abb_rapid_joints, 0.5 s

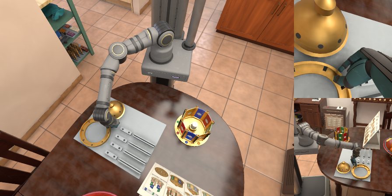R joints 54 88 67 62 -72 75 -117, 522 -208 26, 25 -44 -86, -46 73 -51, 5, tips 12 26 104, 13 51 105, 5 36 63. Torso joints 582. Base. Camera 776 93 918, -48 -13 -87, -22 97 -2
MoveAbsJ [54.0,88.4,67.0,62.4,-72.0,74.8,-117.3], vmax, fine, tool0;
g_MoveTo 5.3;
Set_thumb [12.4,25.8,104.1];
Set_index [13.4,51.0,104.6];
Set_middle [5.3,36.4,62.7];
Set_torso [581.8];
Set_base [0.0,0.0,0.0];

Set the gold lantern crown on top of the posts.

MoveAbsJ [53.9,88.6,66.9,62.1,-72.0,74.6,-117.5], vmax, fine, tool0;
g_MoveTo 0.0;
Set_thumb [12.5,33.2,104.1];
Set_index [13.4,49.6,105.3];
Set_middle [5.2,36.5,62.0];
